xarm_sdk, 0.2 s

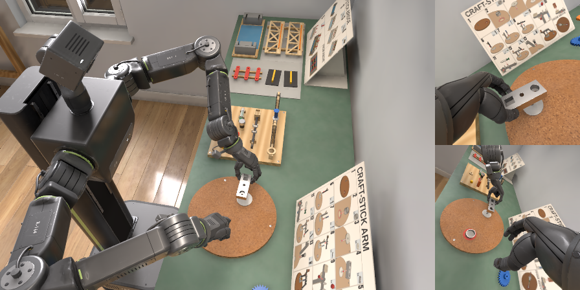R 479 -242 197, 0 0 -100, 56 83 0, 47, tips 13 10 104, 20 69 106, 5 69 105, -9 34 55, -18 33 50. L 526 34 68, -2 -25 -97, -100 6 0, 29, tips 13 -18 104, 20 -59 105, 5 -59 105, -9 -36 47, -18 -35 43. Base. Camera 604 -599 1014, -16 62 -77, 98 20 -5
right.set_servo_cartesian([478.8, -241.7, 197.2, 179.9, 0.2, 146.1])
right.set_gripper_position(491)
right.move_thumb(12.8, 9.7, 104.4)
right.move_index(20.3, 68.9, 105.6)
right.move_middle(5.4, 68.8, 105.2)
right.move_ring(-8.5, 33.8, 55.4)
right.move_little(-17.9, 32.6, 50.0)
left.set_servo_cartesian([526.2, 33.8, 68.1, 179.8, -14.7, -93.5])
left.set_gripper_position(304)
left.move_thumb(13.1, -17.9, 104.3)
left.move_index(20.1, -59.1, 105.3)
left.move_middle(5.4, -59.5, 104.7)
left.move_ring(-8.8, -35.7, 47.1)
left.move_little(-18.2, -35.3, 42.6)
base.move(0.0, 0.0, 0.0)

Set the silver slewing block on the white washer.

right.set_servo_cartesian([478.7, -241.4, 197.2, 179.9, 0.2, 146.1])
right.set_gripper_position(494)
right.move_thumb(12.7, 9.8, 104.5)
right.move_index(20.2, 69.1, 105.6)
right.move_ring(-8.6, 33.8, 55.0)
right.move_little(-17.7, 32.6, 50.0)
left.set_servo_cartesian([531.2, 19.4, 55.5, 180.1, -14.9, -93.6])
left.set_gripper_position(151)
left.move_thumb(15.6, -36.9, 99.3)
left.move_index(18.9, -49.6, 103.2)
left.move_middle(5.3, -50.1, 101.8)
left.move_ring(-9.0, -35.5, 47.4)
left.move_little(-17.9, -35.3, 42.6)
